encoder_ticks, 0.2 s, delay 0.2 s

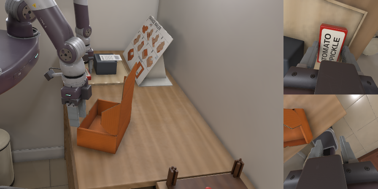R joints 11 -6 57 93 1 31 -3, 390 -252 214, 9 -1 -100, -16 -99 0, 44. L joints 50 29 56 87 3 7 -120, 264 429 37, 2 1 -100, -92 -40 -2, 60. Torso joints 841. Base. Camera 574 -1072 788, 0 87 -49, 99 5 11
2176,1975,2699,3109,2057,2396,2016,44,2618,2373,2688,3038,2086,2131,686,60,841,0,0,2048

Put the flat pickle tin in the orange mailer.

2176,1975,2699,3109,2058,2396,2016,44,2617,2362,2686,3047,2082,2135,690,50,841,0,0,2048
